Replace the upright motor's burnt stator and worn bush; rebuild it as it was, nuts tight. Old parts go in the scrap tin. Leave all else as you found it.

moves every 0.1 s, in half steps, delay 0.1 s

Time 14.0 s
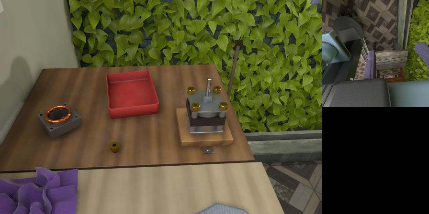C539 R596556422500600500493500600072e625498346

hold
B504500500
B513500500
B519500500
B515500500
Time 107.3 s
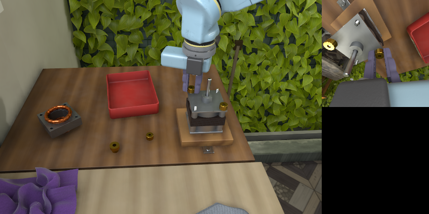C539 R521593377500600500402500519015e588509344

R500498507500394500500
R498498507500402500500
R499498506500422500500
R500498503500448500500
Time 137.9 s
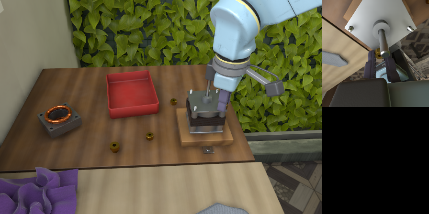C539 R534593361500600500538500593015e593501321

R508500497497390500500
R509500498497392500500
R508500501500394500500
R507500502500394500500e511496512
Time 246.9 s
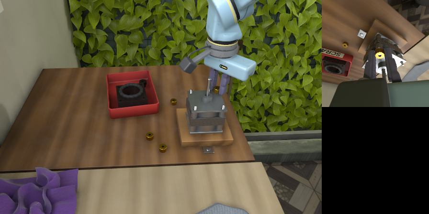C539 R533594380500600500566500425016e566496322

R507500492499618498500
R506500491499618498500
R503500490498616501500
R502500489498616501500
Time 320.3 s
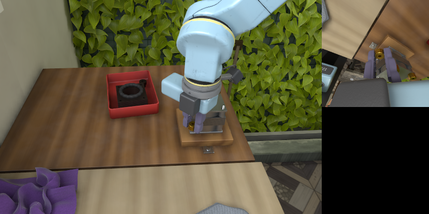C539 R520595348500600500418500557016e580488339

R542464529498402501500
R538468534498406501500
R534472539500408500500
R531478544500410500500
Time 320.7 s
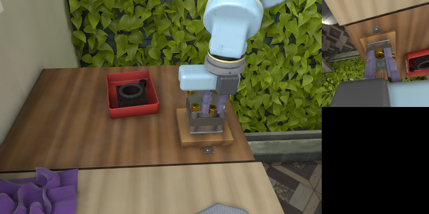C539 R530587353500600499401500486016e592483346

R528486547499416498500
R520504540500432500500
R512522526500454500500
R507528512500476500500
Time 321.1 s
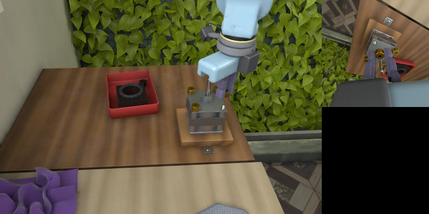C539 R536584363500600500427500432016e600483353

R502524506
R500514500
R499506498
hold
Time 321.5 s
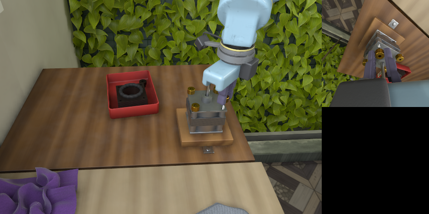C539 R536589365500600500434500425016e598485356

R500502500
hold
hold
hold
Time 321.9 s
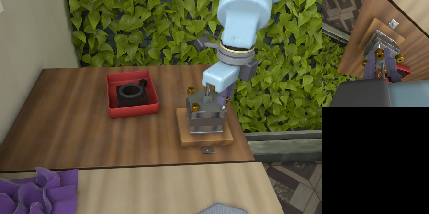C539 R536589364500600500434500425016e598485356

R500500500502500499500
R501502502
R501506502
R501510502
R500512500
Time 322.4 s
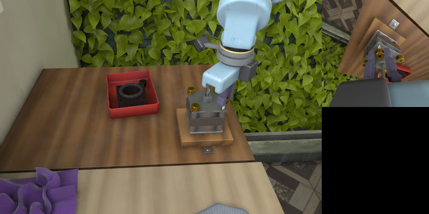C539 R536590365500600500434500425016e598485356

R500512500
R500510500
R500510500
hold
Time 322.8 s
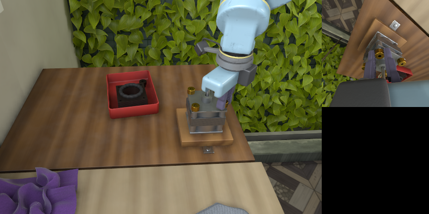C539 R536592365500600500434500425015e597486357

R500502500
hold
hold
R500500500500522500500
R502502499498548501500
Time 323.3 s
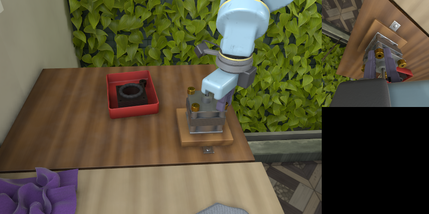C539 R536593364500600500434500425015e596487357

R503502498498578501500
R504502495500600500500
R502502493500612500500
R501502492500616500500
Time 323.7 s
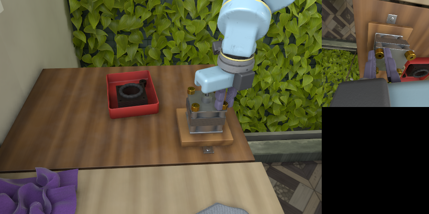C539 R537593364500600499405500470015e595485353

R500502493502618499500
R500502493500616497500
R497502492499616498500
R495502494499618498500
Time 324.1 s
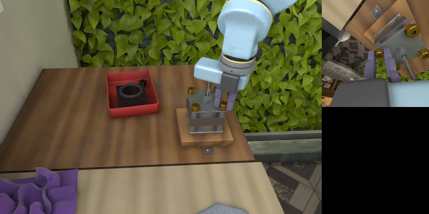C539 R537593362499600500416500554015e591484345

R494502495499618498500
R494502495499618498500
R493502498500618497500
R492502499499618498500
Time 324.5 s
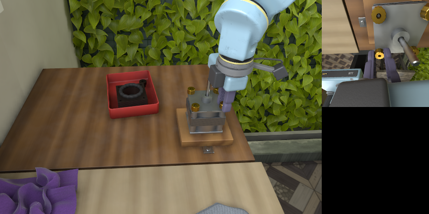C539 R535593361499600500488500599015e587483337

R493502500499616498500
R494502502499618498500
R492502503499618498500
R494502505499618498500
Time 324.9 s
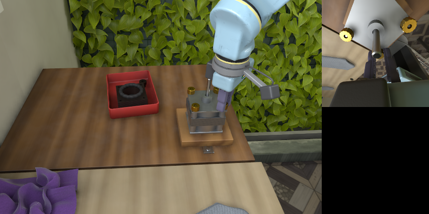C539 R534593362500600500570500572015e582484330

R496502505500618500500
R498502507500618500500
R499502506498618501500
R500502507498618501500
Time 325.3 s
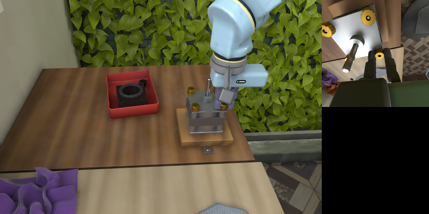C539 R533593363500600500600500492015e577487323

R502502506499618498500
R504502505500618500500
R504502505500616500500
R505502504500616500500
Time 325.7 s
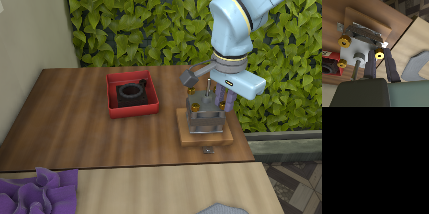C539 R534594365500600500556500417015e572490315

R507502502500618500500
R506500501500618500500
R506498498500618500500
R506498498500614500500
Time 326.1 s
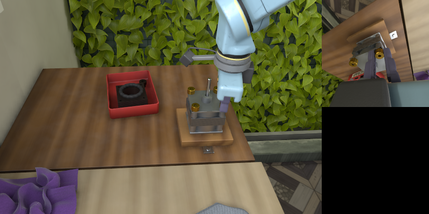C539 R536594365500600499472499404015e566496305

R503496498500592500500
R503494498500566500500
R502494499500536500500
hold
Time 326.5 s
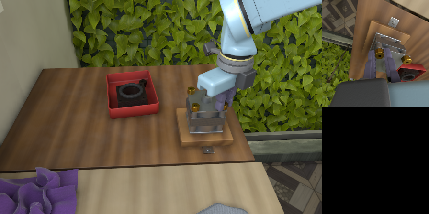C539 R537594364500600499417500445015e560504297

hold
R501494502500500500510
R502494503500494500500
R502494506500470500500
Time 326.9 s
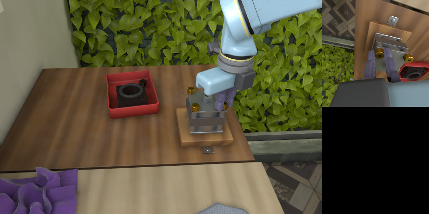C539 R537594364500600499414500449015e560504296

R501500504500442500500
R496502505500414500500
R492502506500392500500
R489502506500384500500
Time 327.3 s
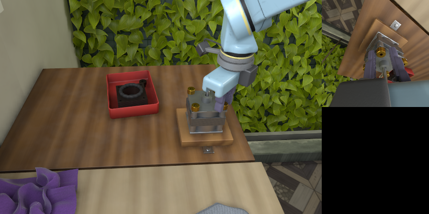C539 R537593365500600500441500419025e563499301

R488500501500382500500
R487498500498382501500
R488500497498384501500
R491500494500384500500
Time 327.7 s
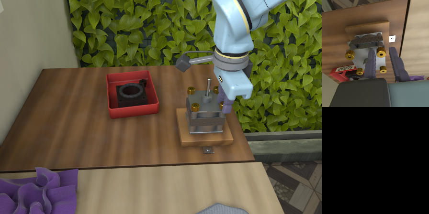C539 R534593366500600500525500403025e569492312

R491500492500384500500
R493500490500384500500
R494500489500382500500
R498500487500382500500
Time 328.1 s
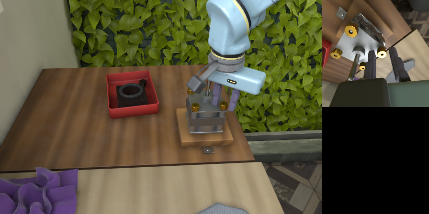C539 R532593364500600500591500458025e575488320

R500500487500384500500
R505500486500382500500
R506500488500384500500
R508500491498384501500
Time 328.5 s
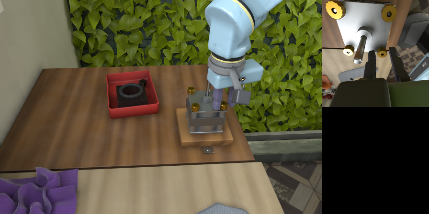C539 R532593361500600500590500544025e580486327

R510502493498384501500
R512500496501382502500
R512500496501382502500
R513500500500384500500
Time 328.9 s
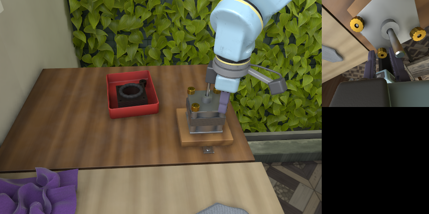C539 R534593360500600500523500597025e585484334

R512500503500384500500
R512500506500384500500
R509500508500384500500
R507500510500384500500
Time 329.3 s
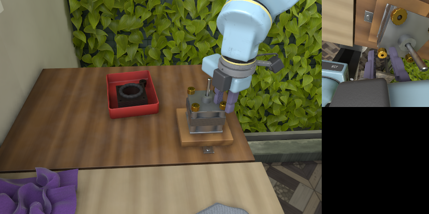C539 R537593360500600500439500579025e590483341

R506500511498384501500
R502502513498384501500
R500502513500390500500
R496500508500404500500
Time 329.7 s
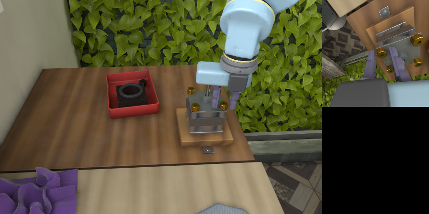C539 R538593363500600499400500504025e594484349

R494500505498424501474
R494500502498456501500
R496500498500488500500
R498500497500524500500
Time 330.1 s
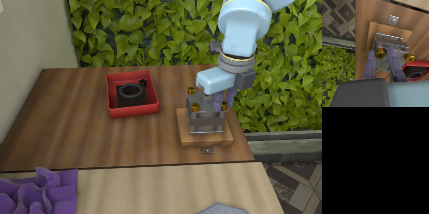C539 R537593364500600499413499450017e595486354

R499500496500556500500
R501500494500586500500
R500500493500608500500
R498500491500616500500
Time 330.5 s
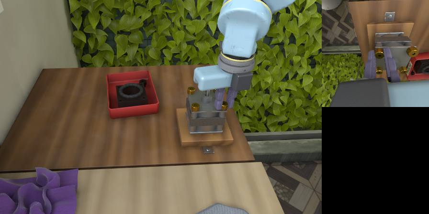C539 R537593363500600499401500485015e594485351

R497500492502618499500
R495500494500618497500
R494500492499618498500
R494500495500618500500
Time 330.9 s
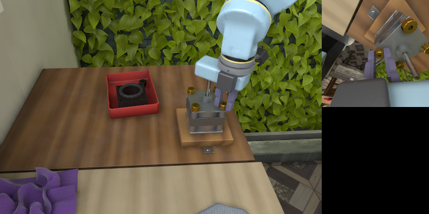C539 R537593362500600500425500567015e590483343

R492500496500616500500
R492500499499618498500
R492500499499616498500
R491500502499618498500
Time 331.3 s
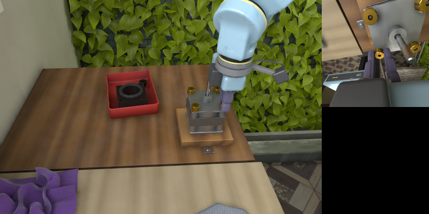C539 R535593361499600499504501600015e586484336

R492500503499618498500
R494500505499618498500
R495500506500618500500
R496500505502618499500
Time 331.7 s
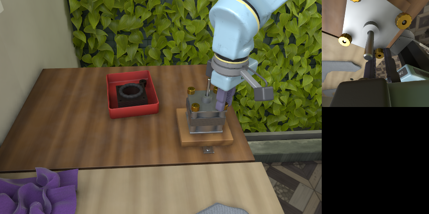C539 R534593362500600499580501560015e581485329

R498500507499618498500
R500500507499618498500
R502500506500616500500
R504500505500618500500
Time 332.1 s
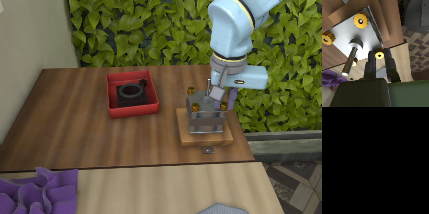C539 R533593363500600500597500476015e576487321

R504500505500618500500
R505500504499616498500
R507500502499618498500
R507500500500616500500
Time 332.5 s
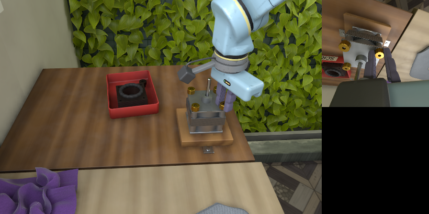C539 R534593365500600500542500409015e571491313

R507500500500618500500
R508500497500618500500
R506500495500614500500
R504500495500600500500
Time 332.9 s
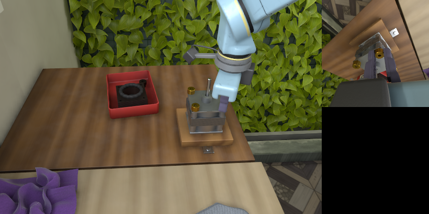C539 R536594365500600499457499410015e564498303

R502500496500578500500
R500500497500544500500
R499500498500516500500
hold
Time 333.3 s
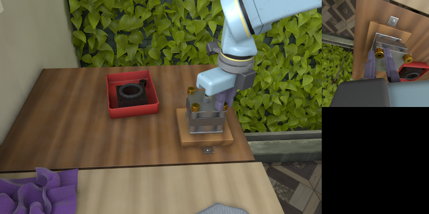C539 R537594364500600500414499448015e560504296

hold
R500500500500498500510
R501500502500494500500
R501500504500470500500
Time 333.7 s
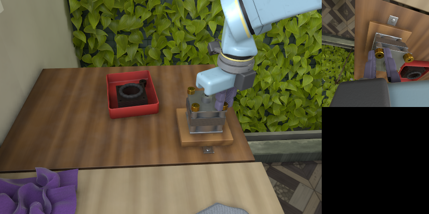C539 R537594364500600500413499450018e560505296

R502500509500440500500
R497500510500410500500
R493500508500390500500
R491500504500384500500
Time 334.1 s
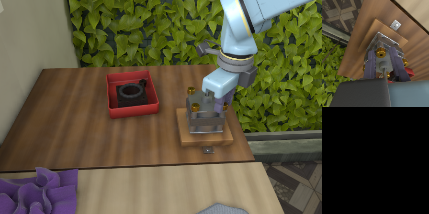C539 R537594365500600500441500419025e563500301

R488500501500384500500
R487500500500382500500
R488500497500382500500
R489500496500384500500
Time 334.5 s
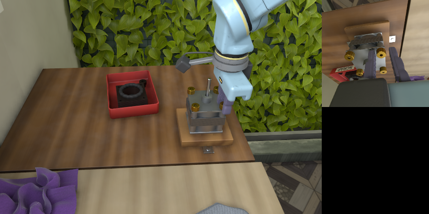C539 R534594366500600500525500403025e569493311

R491500492500384500500
R493500490500384500500
R496500488500384500500
R498500487500382500500
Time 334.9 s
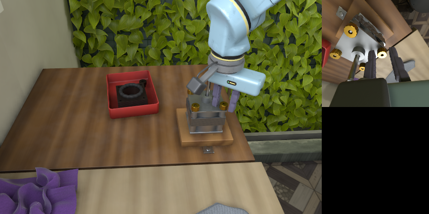C539 R532594364500600500591500458025e574489320

R500500487500382500500
R503498488500384500500
R507500490500384500500
R508500491500384500500
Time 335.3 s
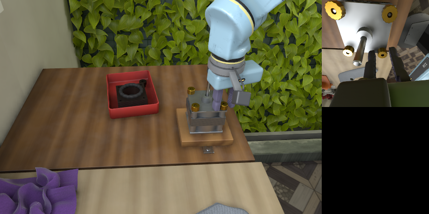C539 R532594361500600500590500544025e580486327

R510500493500384500500
R511500494500382500500
R513500498500382500500
R513500500498382501500
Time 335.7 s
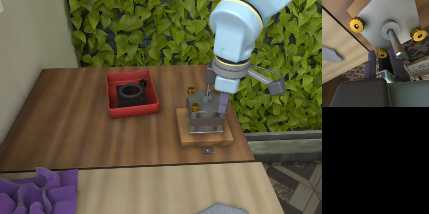C539 R534593360500600500523500597025e585484333

R512500503498384501500
R512500506500384500500
R510500507501384502500
R507500510501382502500
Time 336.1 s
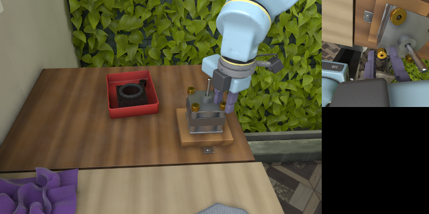C539 R537593360500600500439500579025e590483341

R506500511500382500500
R501500512500386500500
R500500513498390501500
R497500510498404501500
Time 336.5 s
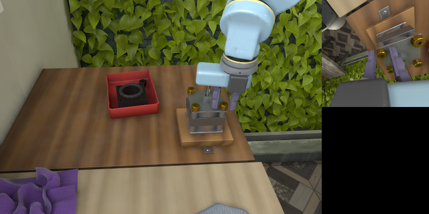C539 R538593363500600500400500504025e594484349

R494500505500424500474
R493500500500454500500
R494500499500488500500
R499500498500526500500
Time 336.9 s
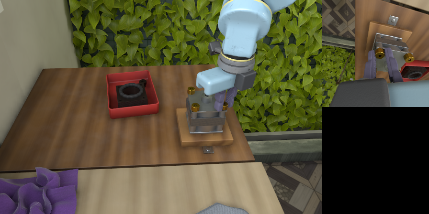C539 R537593364500600500414500449016e595486354

R500500497500556500500
R501500494500586500500
R500500493500608500500
R497500492500616500500
